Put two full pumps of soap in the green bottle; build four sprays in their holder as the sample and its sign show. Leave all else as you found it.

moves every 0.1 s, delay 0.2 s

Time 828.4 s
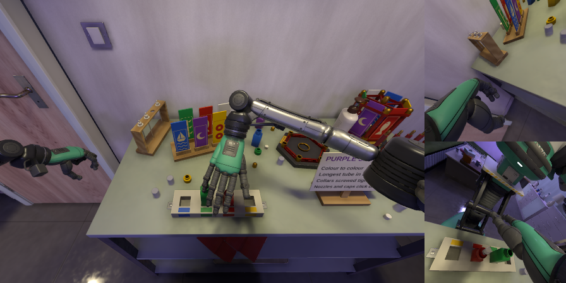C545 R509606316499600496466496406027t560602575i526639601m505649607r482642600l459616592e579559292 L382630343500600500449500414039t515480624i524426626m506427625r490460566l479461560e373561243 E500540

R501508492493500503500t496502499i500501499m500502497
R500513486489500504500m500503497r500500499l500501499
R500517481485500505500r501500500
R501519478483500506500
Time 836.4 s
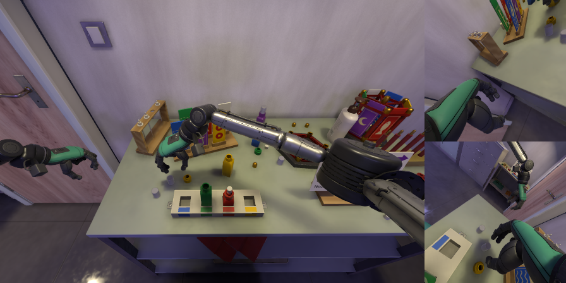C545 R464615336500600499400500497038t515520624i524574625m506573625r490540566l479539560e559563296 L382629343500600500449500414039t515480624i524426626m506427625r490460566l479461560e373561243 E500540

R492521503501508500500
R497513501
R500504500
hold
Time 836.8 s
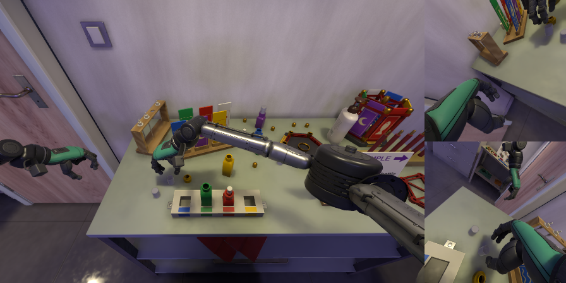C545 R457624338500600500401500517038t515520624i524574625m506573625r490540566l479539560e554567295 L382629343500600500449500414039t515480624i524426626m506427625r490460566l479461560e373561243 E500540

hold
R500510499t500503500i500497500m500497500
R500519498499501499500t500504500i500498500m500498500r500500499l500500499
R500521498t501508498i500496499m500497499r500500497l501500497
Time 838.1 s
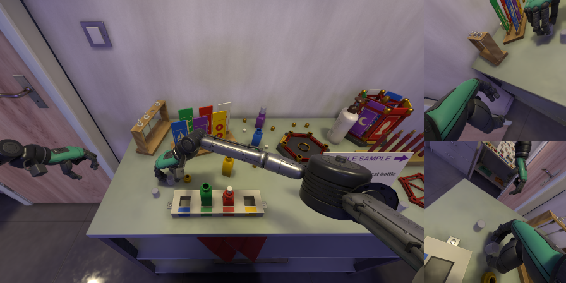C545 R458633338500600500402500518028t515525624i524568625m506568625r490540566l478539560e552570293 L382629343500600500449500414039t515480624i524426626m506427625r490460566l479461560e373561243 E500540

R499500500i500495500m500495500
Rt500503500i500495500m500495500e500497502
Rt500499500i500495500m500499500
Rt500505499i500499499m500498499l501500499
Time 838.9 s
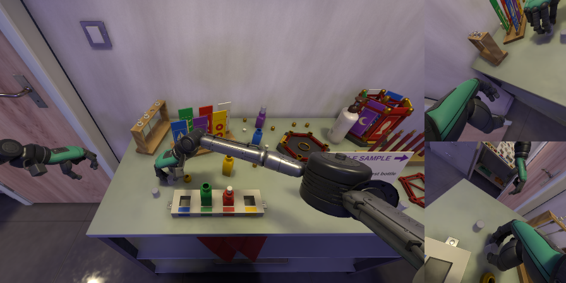C545 R457633338500600500402500518016t515530624i524562625m506561625r490540565l479539558e552569293 L382629343500600500449500414039t515480624i524426626m506427625r490460566l479461560e373561243 E500540

Rt502517494r500500497
Rt502518494r500500497l500500498
Rr500500497l500500498
Rt502519494i499490497m499490496l500500498
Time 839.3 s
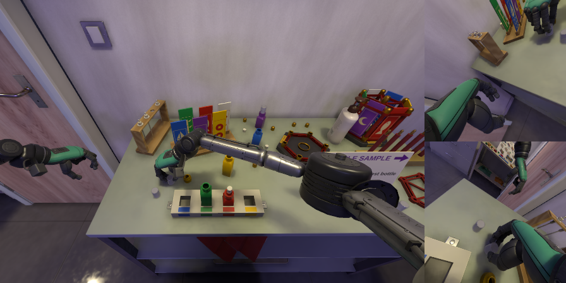C545 R457633338500600500402500518015t515531624i523562625m506561625r490540561l479539555e552569293 L382629343500600500449500414039t515480624i524426626m506427625r490460566l479461560e373561243 E500540

Rr500501497l500501498
R500493500l500501498
R500481500
R503468499500501500500
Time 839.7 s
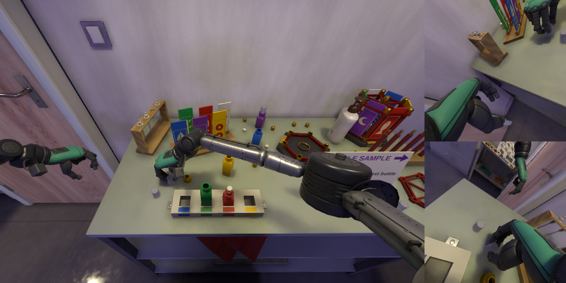C545 R457632338500600500402500517015t515531624i524561625m506561625r490541558l479540552e552569293 L382629343500600500449500414039t515480624i524426626m506427625r490460566l479461560e373561243 E500540

R507459497500503500500r499501499l500501499
R515457494500505500500
R526459490500506500500
R534464486500507500500r500502499e542484498
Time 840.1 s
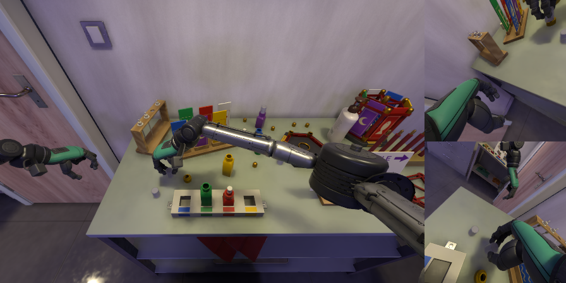C545 R461616336500600500402500522015t515531624i524561625m506561625r490541557l478541551e559564295 L382629343500600500449500414039t515480624i524426626m506427625r490460566l479461560e373561243 E500540

R537467484500507500500e543484494
R539470484499507500500e542486490
R540473483499507500500
R542476482499507500500
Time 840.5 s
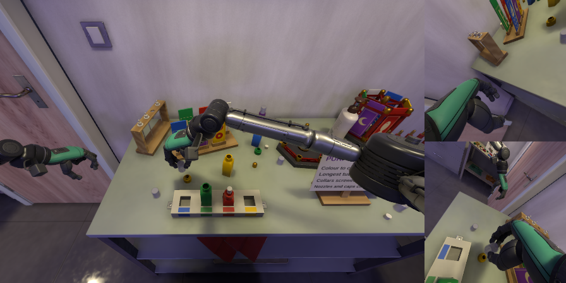C545 R476602330500600501405500532015t515531624i524561625m506561625r490543556l478541551e578558293 L382630343500600500449500414039t515480624i524426626m506427625r490460566l479461560e373561243 E500540

R543477482499507500500
R545482481499508499500
R547488480500508499500
R543500482500507500500
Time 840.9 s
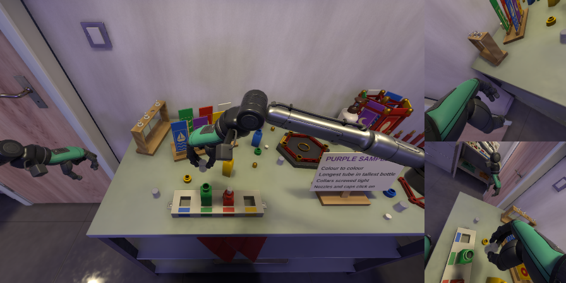C545 R492593323499600500409499541015t515531624i524561625m506561625r490543556l478541551e591555287 L382630343500600500449500414039t515480624i524426626m506427625r490460566l479461560e373561243 E500540

R534515486499505500500
R522525491499504499500 L500500500
R510527496
R502520499e502503497
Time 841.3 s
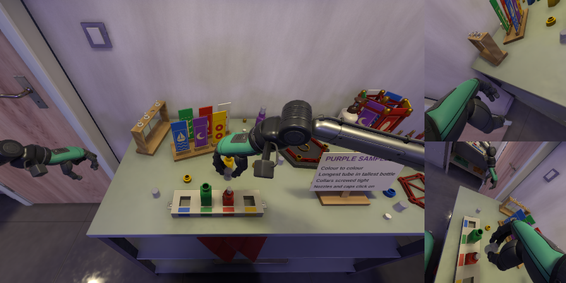C545 R508597316500600501413500550015t515531624i524561625m506561625r490543556l478541551e607553272 L382630343500600500449500414039t515480624i524426626m506427625r490460566l479461560e373561243 E500540

R500509500
hold
hold
hold
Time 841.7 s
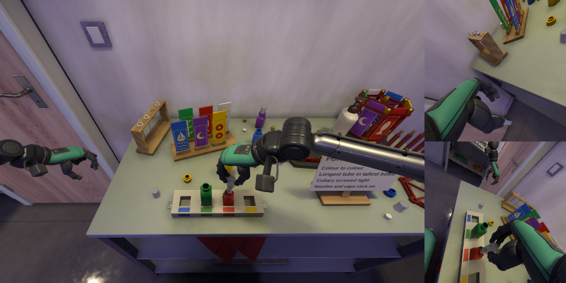C545 R509602315500600500414500550015t515531624i524561625m506561625r490543556l478541551e608554271 L382629343500600500449500414039t515480624i524426626m506427625r490460566l479461560e373561243 E500540

R500501500
R499504499
R499505498
R499505498
R499505499
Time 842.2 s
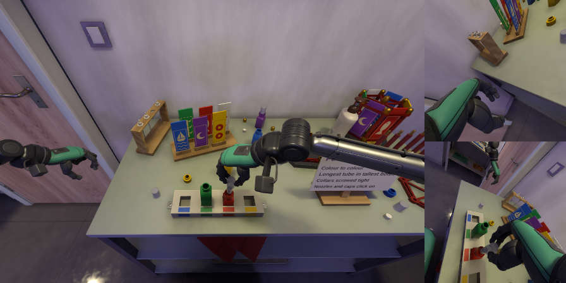C545 R509603315500600500414500550015t515531624i524561625m506561625r490543556l478541551e608554270 L382629343500600500449500414039t515480624i524426626m506427625r490460566l479461560e373561243 E500540

R500506499
R500506499
R500506500
R500505500
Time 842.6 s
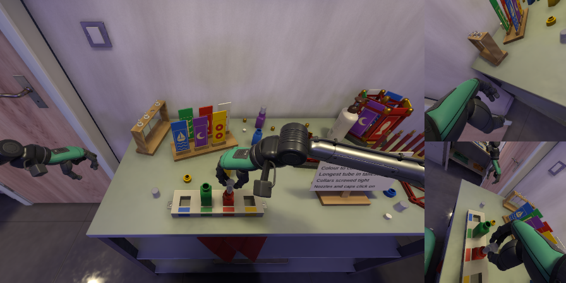C545 R509606315500600500414500550015t515531624i524561625m506561625r490543556l478541551e608555270 L382629343500600500449500414039t515480624i524426626m506427625r490460566l479461560e373561243 E500540

R500505500
R500506500
R500506500
R500505500
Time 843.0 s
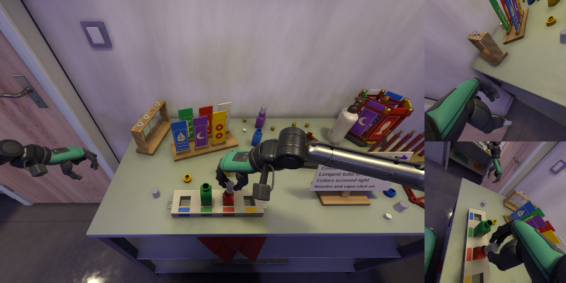C545 R509608315500600500414500550015t515531624i524561625m506561625r490543556l478541551e608556270 L382629343500600500449500414039t515480624i524426626m506427625r490460566l479461560e373561243 E500540

R500505500
R500506500
R500506499
R500505499
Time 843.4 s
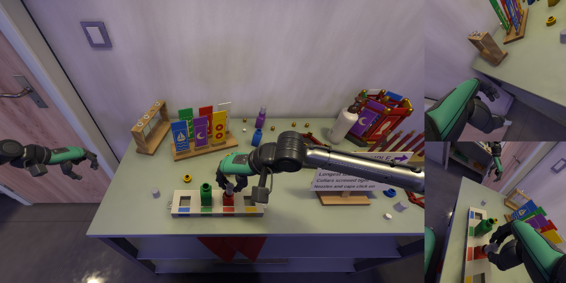C545 R509611315500600500414500550015t515531624i524561625m506561625r490543556l478541551e607557270 L382629343500600500449500414039t515480624i524426626m506427625r490460566l479461560e373561243 E500540

R500505500
R500506500
R501507500
R501509500
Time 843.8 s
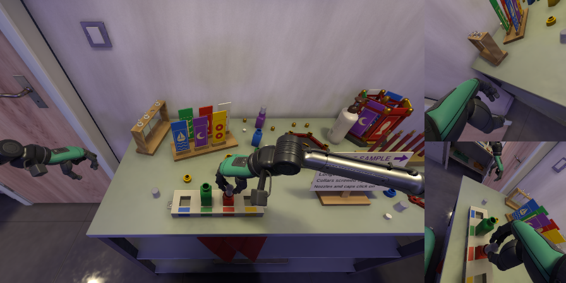C545 R508612315500600500413500550015t515531624i524561625m506561625r490543556l478541551e607558270 L382629343500600500449500414039t515480624i524426626m506427625r490460566l479461560e373561243 E500540

R501511500t502520493i498490497m500492497
R501513500
R500500501
R501497500
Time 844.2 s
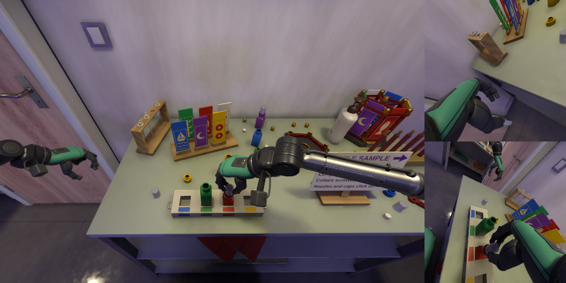C545 R508614315499600501413499550014t515531624i524560625m506560624r490543556l478541551e607559270 L382629343500600500449500414039t515480624i524426626m506427625r490460566l479461560e373561243 E500540

R501500500500500500500i498491497m500491496
hold
hold
R500500500
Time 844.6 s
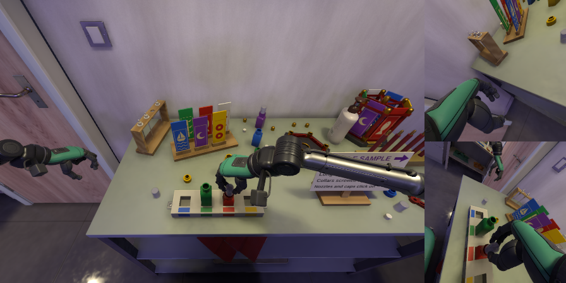C545 R508613315500600501413500550015t516531624i524561625m506561625r490543556l478541551e607558269 L382629343500600500449500414039t515480624i524426626m506427625r490460566l479461560e373561243 E500540

R500500500t501518494
R501500500499501500500t501508498i499496499m500496499
R501500499499503500500t500499500i500501500m500501500
R500500499500504500500
